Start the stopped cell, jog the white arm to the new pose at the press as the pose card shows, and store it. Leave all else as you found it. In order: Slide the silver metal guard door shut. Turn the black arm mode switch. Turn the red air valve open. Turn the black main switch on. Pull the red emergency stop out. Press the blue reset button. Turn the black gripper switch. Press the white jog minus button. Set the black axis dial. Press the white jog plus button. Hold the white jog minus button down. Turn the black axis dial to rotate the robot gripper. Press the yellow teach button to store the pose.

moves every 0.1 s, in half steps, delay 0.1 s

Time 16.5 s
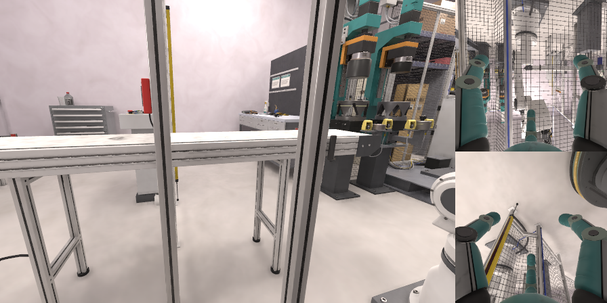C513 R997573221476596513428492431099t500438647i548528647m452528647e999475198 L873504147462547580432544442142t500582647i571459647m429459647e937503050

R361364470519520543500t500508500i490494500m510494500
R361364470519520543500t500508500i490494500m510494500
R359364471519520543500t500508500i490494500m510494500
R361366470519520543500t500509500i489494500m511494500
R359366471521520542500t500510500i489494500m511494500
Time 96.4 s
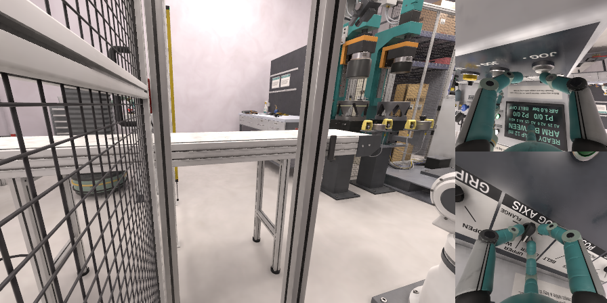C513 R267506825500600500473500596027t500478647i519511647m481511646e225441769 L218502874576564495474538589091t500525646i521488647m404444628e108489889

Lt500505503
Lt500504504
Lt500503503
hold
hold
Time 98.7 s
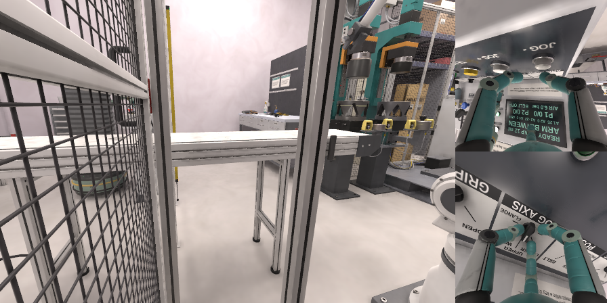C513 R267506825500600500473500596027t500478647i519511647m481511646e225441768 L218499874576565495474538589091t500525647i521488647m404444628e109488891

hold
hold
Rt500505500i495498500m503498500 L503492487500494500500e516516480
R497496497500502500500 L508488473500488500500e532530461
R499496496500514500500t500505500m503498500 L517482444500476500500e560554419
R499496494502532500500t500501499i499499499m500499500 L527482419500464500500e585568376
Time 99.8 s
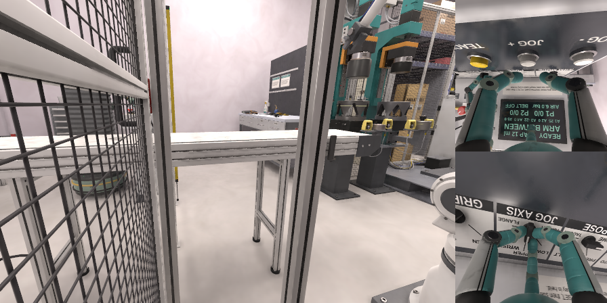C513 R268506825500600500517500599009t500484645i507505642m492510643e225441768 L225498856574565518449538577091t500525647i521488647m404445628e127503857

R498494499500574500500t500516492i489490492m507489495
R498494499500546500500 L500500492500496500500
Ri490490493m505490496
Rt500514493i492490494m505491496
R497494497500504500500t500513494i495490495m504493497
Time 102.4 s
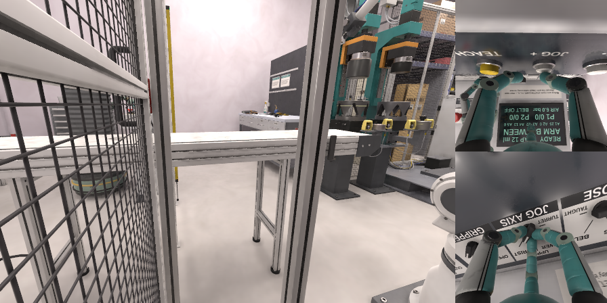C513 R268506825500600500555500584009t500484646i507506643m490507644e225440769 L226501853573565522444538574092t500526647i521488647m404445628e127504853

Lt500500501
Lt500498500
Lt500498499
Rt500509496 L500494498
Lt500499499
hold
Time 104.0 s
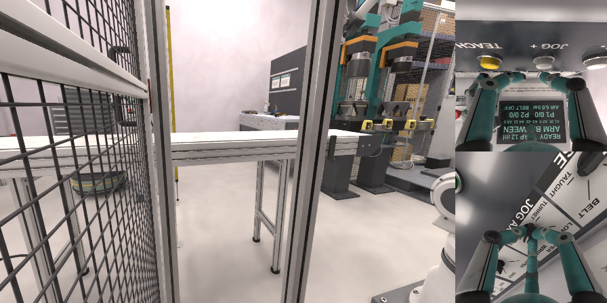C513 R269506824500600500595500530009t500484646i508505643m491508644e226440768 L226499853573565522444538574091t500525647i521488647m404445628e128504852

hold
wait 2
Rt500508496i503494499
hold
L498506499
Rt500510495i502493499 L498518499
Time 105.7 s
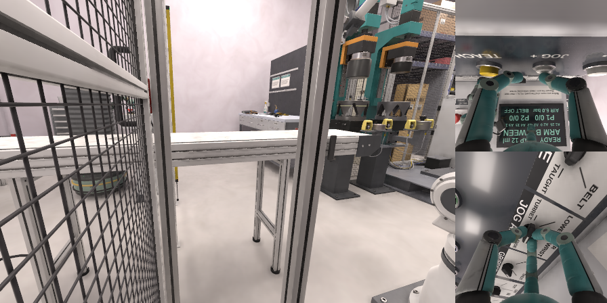C513 R269506824500600500598500521009t500484646i507506643m490508644e226440768 L226502853573564522444538574090t500524646i521488647m404445628e126504854

Lt500506503
Rt500509495i501492498m498496500 Lt500506503
Rt500508496i502493499m497496500
Rm497497500 Lt500506502
Lt500506501
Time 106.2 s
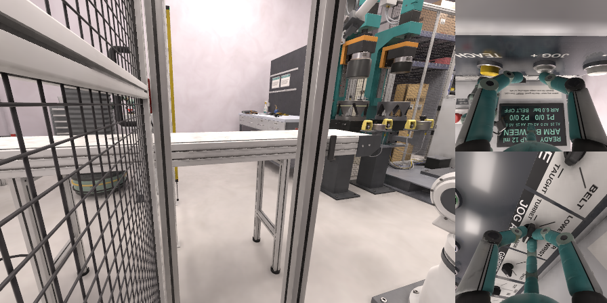C513 R269506824500600500598500521009t500484646i507506643m490508644e226440768 L225502853573564522444538574091t500524647i521488647m404445628e126504854

hold
Rt500510495m498496500 Lt500506500
Rt500511495i501492498m499496500 Lt500506500
hold
Rt500510495 Lt500505501
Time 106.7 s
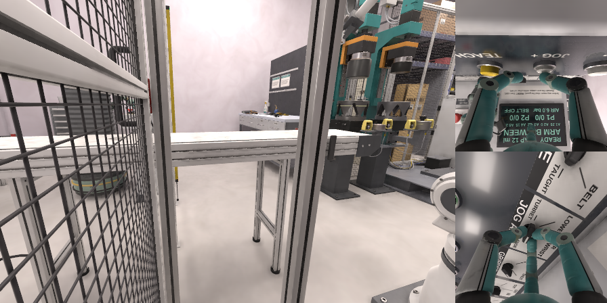C513 R269506824500600500598500521009t500484646i507506643m490508644e226440768 L226502853573564522444538574091t500525646i521488647m404445628e126504854

Rt500509496 Lt500503502
Lt500502503
Rt500508496i502493499m498496500 Lt500501504
Lt500501504
Rm497497500 Lt500501503
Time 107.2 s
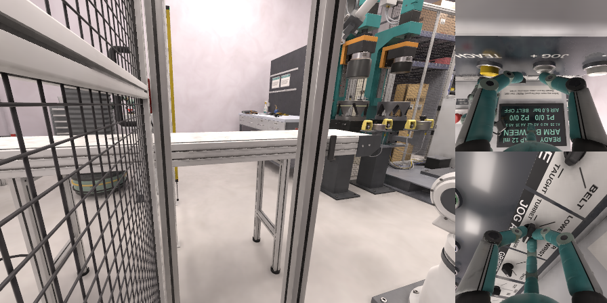C513 R269506824500600500598500521009t500484646i507506643m490508644e226440768 L225502853573564523444538574090t500523647i521488647m404445628e126504854

Lt500503501
Lt500506499
Rt500509495m498496500 Lt500508497
Lt500510496
Rt500510495i501492498m499496500
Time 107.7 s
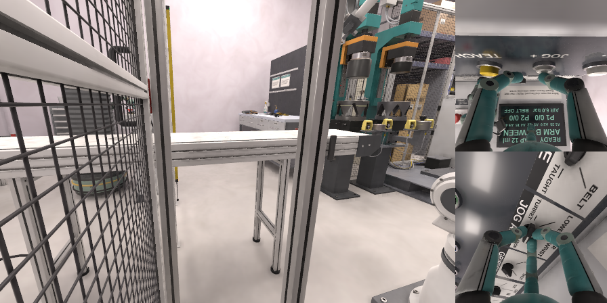C513 R269506824500600500598500521010t500484646i507506643m489508644e226440768 L226503853573564522444538574091t500524645i521488647m404445628e126504854

Rt500512494i500491497m500495499 Lt500508500
Rt500513494i500490497m501495499 Lt500503504
Rt500512494 L496492501t500501506
Rt500511495 L498478500
L500474500
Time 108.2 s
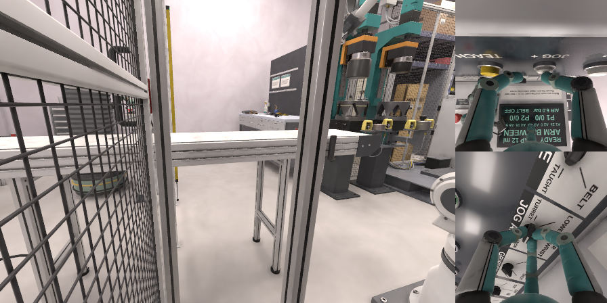C513 R269506824500600500598500521009t500485646i507506643m490508644e226440768 L225502853573565522444538574092t500526646i521488647m404445628e126504853

Rt500510495i501491498m499496499 L500476500
hold
Rt500509495m498496500
hold
Rt500511495m499496500
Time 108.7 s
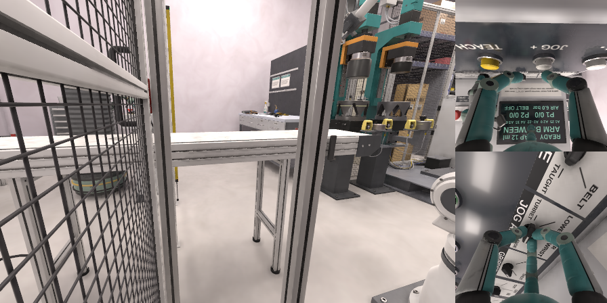C513 R269506824500600500598500521009t500484646i507506643m490508644e226440768 L225499853573565522444538574094t500529648i521488647m404445628e128504852

Rt500513493m500495499
R496496499500492500500i500490497m501495499 L497494505500502498500
R496496499500476500500t500511494m500495499 L493490514500508498500
R496496499500446500500 L484486537500518500500
R494496501500412498500 L475482564500530500500
R494496501500384498500e498498507 L466486587500542500500
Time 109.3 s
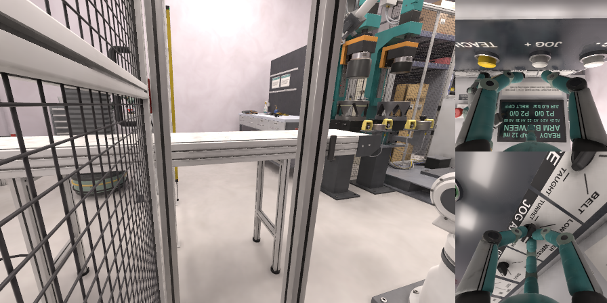C513 R269506824500600500594500535009t500484645i506506643m489507644e226440768 L225498856574564519448538576094t500529648i521488647m404445628e127503856

R492496502500368500500i501489497m501497499 L459494601500548500500
R492496500500360500500t500512494i501489497m502497499 L461502594500546500500
R492496500500358500500i500488497 L469508576500536500500
R491496498502356500500m502496498 L479506548500524498500
R491496498502356500500 L490504525
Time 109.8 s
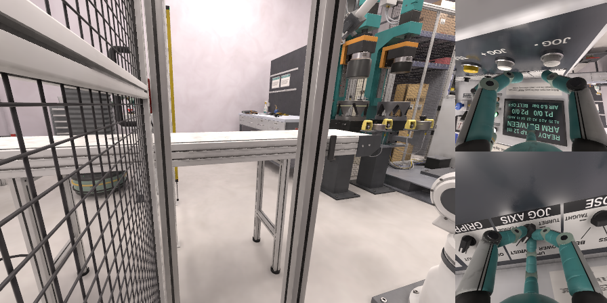C513 R268506825500600499527501596008t500484646i506506643m490506644e225441768 L218499873576565497471538588094t500529648i521488647m404445628e111490889

R493496496502356500500
R493496496500356500500
R492496494500356500500i500490497m500496499
R494496493500356500500
R494496493500356500500e502496500
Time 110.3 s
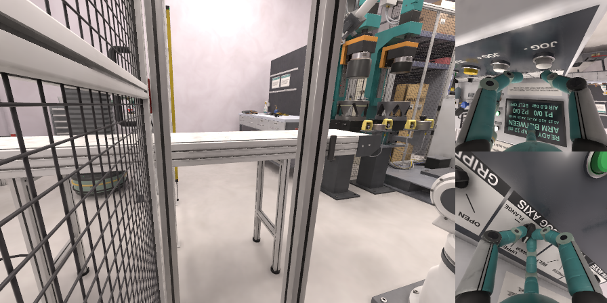C513 R267506825500600500438500579008t500484646i507505643m490507644e225443767 L218499874577564495474538588094t500529648i521488647m404445628e109489891

R496496493500358500500e500496500
R496496493500358500500
R496496493500358500500
R499496494502370500500
R499496494502392500500t500513493i499489496
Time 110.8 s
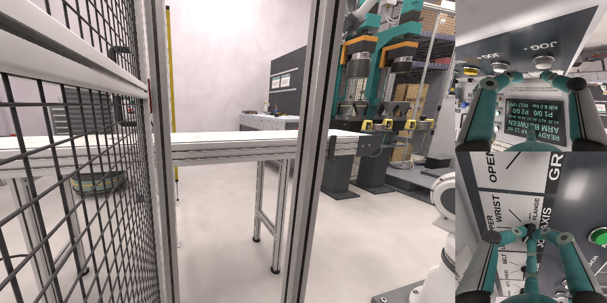C513 R266506824500600500400500499009t500484645i507506643m490507644e225443766 L218499874577564495474538589094t500529648i521488647m404445628e109489891

R499496496502424500500
hold
hold
Rt500515492i499486496m502496499
Ri498485495m503496498
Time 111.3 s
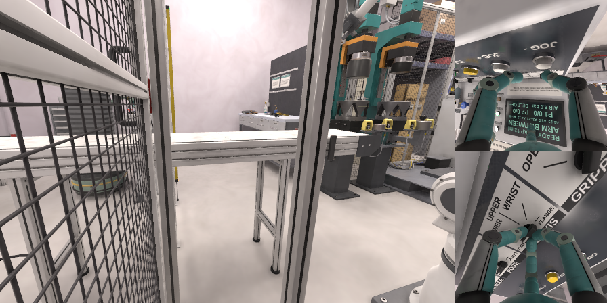C513 R266506823500600500406500467008t500485645i506507643m490507644e225444766 L218499874577564495474538588094t500529648i521488647m404445628e109489891

hold
Rt500514493
L498506499
Rt500513494i499486496m502497499 L498520499500502500500
L497526497
hold
Rt500512493i500487496m501498499
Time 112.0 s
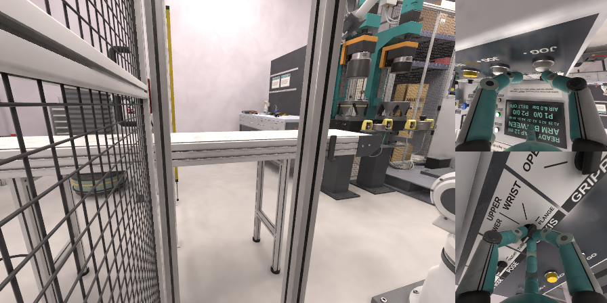C513 R266506823500600500406500466008t500485645i506507643m490507644e225444766 L218502874577564495474538589093t500528648i521488647m404445628e108489890

Rt500511494i501488497m500498500 L499506496
Rt500510495i501489498m499499500 L499506496
Ri502490498
Lt500502501
hold
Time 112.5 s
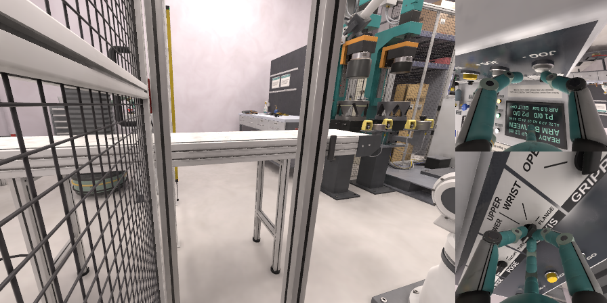C513 R266506823500600500406500466009t500485645i506507643m489507644e225443766 L218502875577564495475538589092t500527648i521488647m404445628e108489890

hold
hold
Ri501489497m501499500
hold
hold
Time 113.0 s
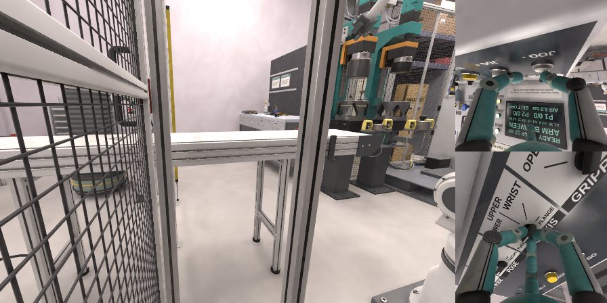C513 R266506823500600500406500466009t500485645i506507643m490507644e225443766 L218502875577564495474538589092t500526648i521488647m404445628e108489890

hold
hold
hold
hold
Rt500509496i502490498m500499500
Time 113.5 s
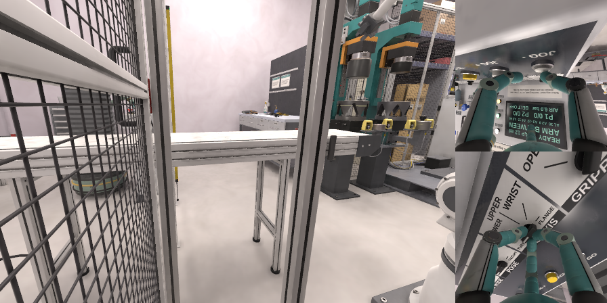C513 R266506823500600500406500466009t500485645i506507643m490507645e225443766 L218502875577564495474538589092t500526648i521488647m404445628e108489890

hold
hold
hold
hold
Rt500508496i502491499
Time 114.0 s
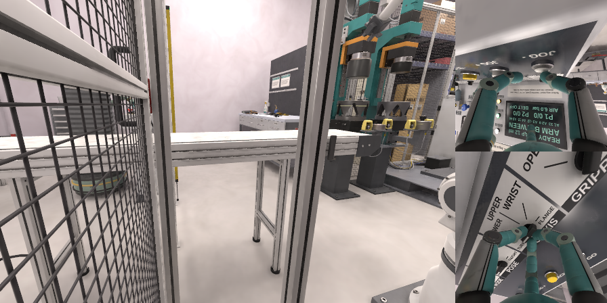C513 R266506823500600500406500466009t500485646i507507643m490507645e225443766 L218502875577564495474538589092t500526648i521488647m404445628e108489890

Rm499500500
hold
hold
hold
Rt500509495m500499499
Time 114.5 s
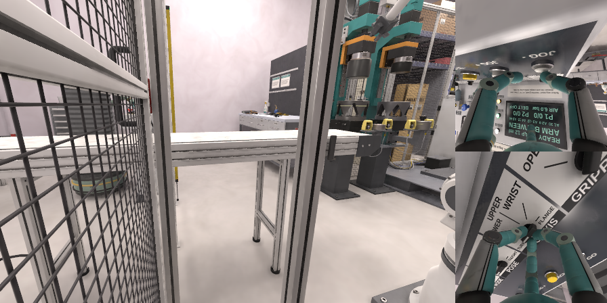C513 R266506823500600500406500466010t500485646i507507643m489508645e225443766 L218502875577564495474538589092t500526648i521488647m404445628e108489890

hold
Ri501490498m501499500
Rt500511495i500488497m502498499
Rt500512494i499486495m504497498
hold
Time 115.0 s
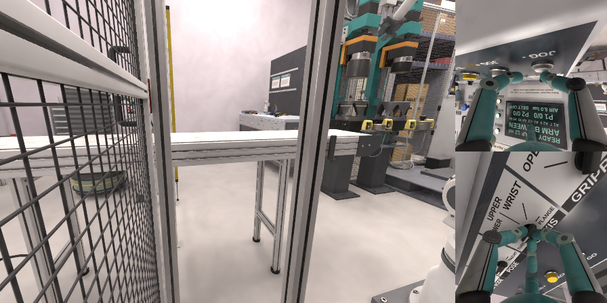C513 R266506823500600500406500466009t500485645i506507643m490507644e225443766 L218502875577564495474538589092t500526648i521488647m404445628e108489890

Rt500511495i500487496m503498499
Rm502499500
hold
Rt500510495i500488497m501499499
Ri501489498m500499500
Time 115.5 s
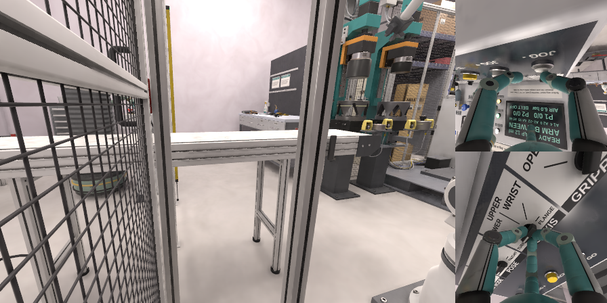C513 R266506823500600500406500466008t500485645i506507643m491507645e225443766 L218502875577564495474538589092t500526648i521488647m404445628e108489890

Rt500509496i502490498m499500500
Rt500508496i502491498m498500500
hold
Rt500507496i502492499
Rt500509495i501490498m500499500
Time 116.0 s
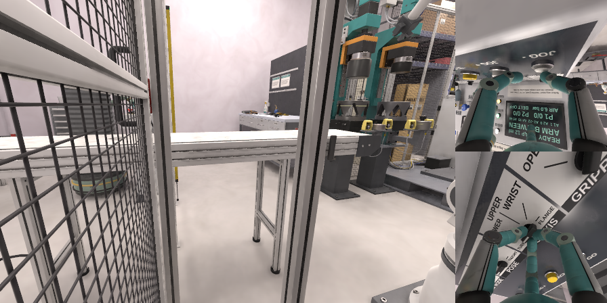C513 R266506823500600500406500466009t500485645i507507643m490508644e225443766 L218502875577564495474538589092t500526648i521488647m404445628e108489890

Rt500508497i496494497m506495496
Rt500509496i494493496m508494495
Rt500510496
Ri495492496 L499500494
Ri496492497m505495497 L499494494
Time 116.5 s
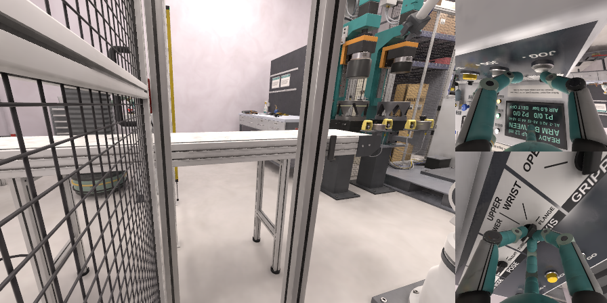C513 R267506823500600500406500466008t500485645i505508643m491507643e225443766 L218502875577564495474538589092t500526648i521488647m404445628e108489890

Rt500508497i497493498m504496498 L499486494
Ri498493498m502496499 L499480496
R496496499500500500500t500507497i500493498m501497499 L499480496
Rt500505498i501494499m500498500 L500484498t500501500
Rt500504498i503495500m498499500
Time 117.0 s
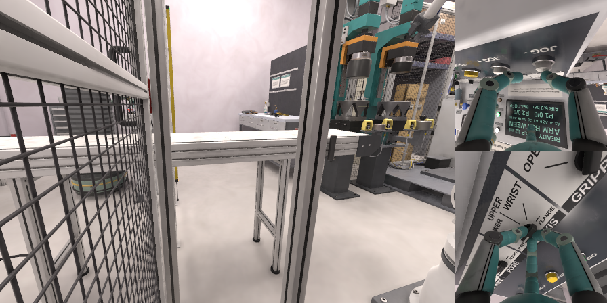C513 R267506823500600500406500466008t500485646i506508643m491507644e225443766 L218500874577564495474538589093t500528648i521488647m404445628e109488891

Rt500503499i505496501m496500501
Rt500502499m495500501
Ri505496501m496501502
Ri503496501m499500501
R497498497500508500500t500505498i500497499m503498498
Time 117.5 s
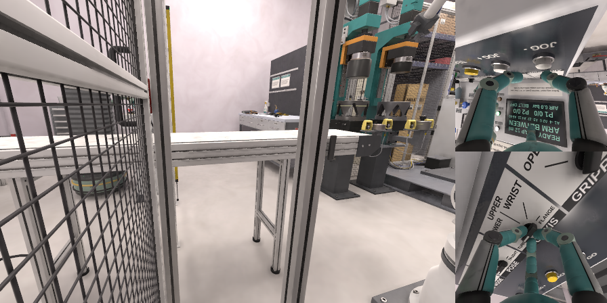C513 R266506824500600500406500466013t500484646i508508644m487508646e225443766 L218499874577564494474538589093t500528648i521488647m404445628e109488892

R497498497500522500500i499496499m504497498
R498498499500548500500m504497498
R498498499500578500500t500505498
R498496500500602500500
R498496500500616500500i499498499m500496499
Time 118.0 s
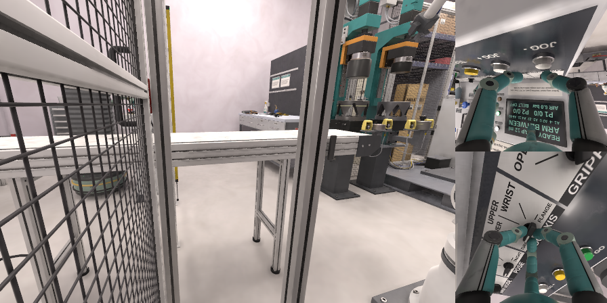C513 R266506824500600500400500491011t500484646i509506644m490509645e225443766 L218499874577564494474538589093t500528648i521488647m404445628e109488892

R498498500500610500500i498500500m498495500
R500498498500594500500t500504498i499501500m497494500
R498498499500566500500
R497496497500538500500t500504499m498497500
R497496497500518500500t500503499i502498500
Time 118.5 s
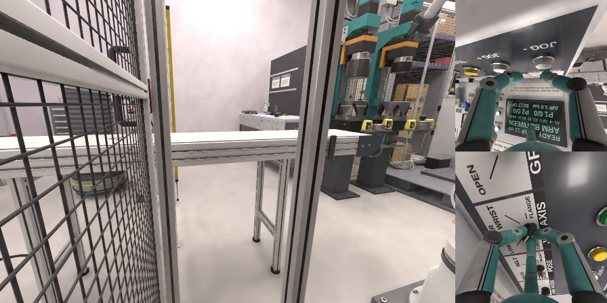C513 R267506825500600500414500551011t500484646i508508644m488507645e225443767 L218499874577564494474538589093t500528648i521488647m404445628e109488892

Rt500504499
R497498497
Rt500503499i501500501
hold
Ri501500501m498498501
Rt500502499i501500501m498499501
Ri502500500
Ri503499500m498500500
hold
Rt500501500i502499501
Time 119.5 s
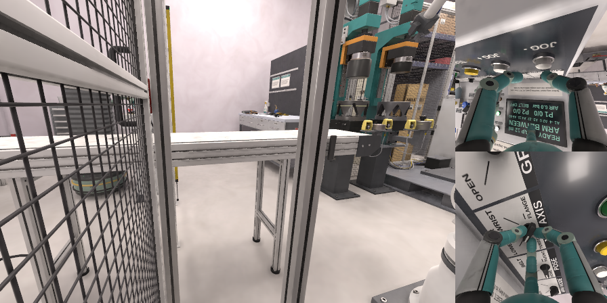C513 R267506825500600500416500555015t500483647i512508646m487509646e225443767 L218499874577564494474538589093t500528648i521488647m404445628e109488892

Rt500503499i499498500m501498500
Rt500505498i496497498m503497498
hold
Rt500504498i498499499m501498499 L497500497
Rt500503499i499499500m500499500 L497512497
L497524497
Rt500504499i498498499m501498500 L497524497
hold
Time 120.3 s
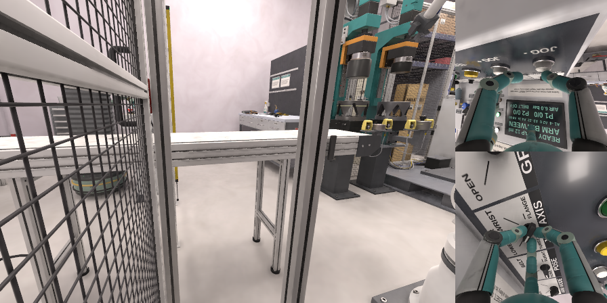C513 R267506825500600500416500555013t500484647i510507646m488508645e225443767 L218502874577564494474538589093t500528648i521488647m404445628e108489890

R497498497t500503499i499499500m500498500
Ri500499500m499499500 L499506496
Ri501500500
Rt500502499
Rm499499500 L499504496
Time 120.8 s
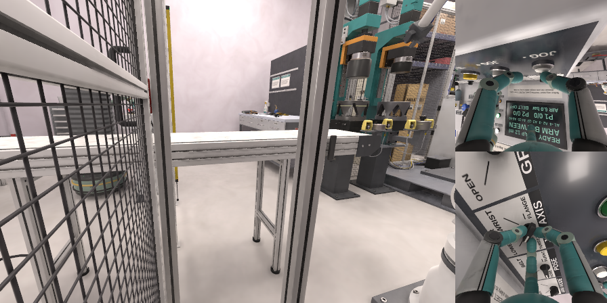C513 R267506825500600500416500555014t500484647i511508646m487509646e225443767 L218502875577564495474538589092t500526647i521488647m404445628e107489890

Rm498499500 L499504496499500502500
Ri501499500m499500500
hold
Ri500499500m500499500
Rt500503499m501498500
